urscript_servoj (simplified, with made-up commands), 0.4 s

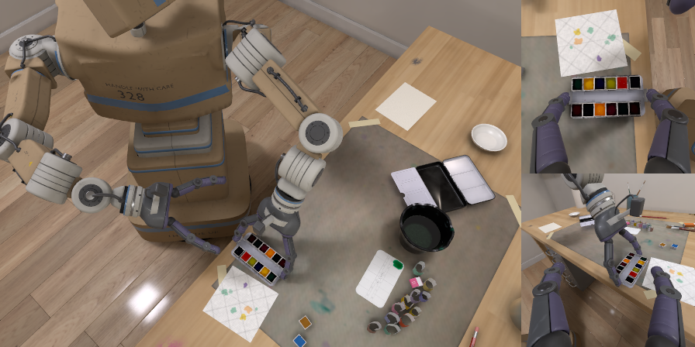R joints 103 -3 -58 52 -54 16 160, 543 163 100, 9 94 -34, 98 -14 -13, 126, tips 0 -74 146, 0 75 147. L joints 142 -7 137 66 72 21 -95, 608 247 16, 35 -35 -87, -70 -71 0, 114, tips 0 66 147, 0 -65 147. Torso joints 167. Camera 884 219 802, -52 5 -85, 10 100 0
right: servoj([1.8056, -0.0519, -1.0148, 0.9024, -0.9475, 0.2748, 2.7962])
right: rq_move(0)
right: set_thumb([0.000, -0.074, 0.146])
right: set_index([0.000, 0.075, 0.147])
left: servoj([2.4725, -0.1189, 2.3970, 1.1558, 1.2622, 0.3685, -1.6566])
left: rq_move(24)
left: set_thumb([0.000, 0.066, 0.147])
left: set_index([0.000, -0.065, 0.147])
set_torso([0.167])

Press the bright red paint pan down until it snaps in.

right: servoj([1.8674, -0.0049, -0.8541, 0.9050, -1.1271, 0.2462, 2.7776])
right: set_index([0.000, 0.074, 0.147])
left: servoj([2.5113, -0.1659, 2.3592, 1.2645, 1.1952, 0.3283, -1.5918])
left: rq_move(54)
left: set_thumb([0.000, 0.054, 0.149])
left: set_index([0.000, -0.048, 0.149])
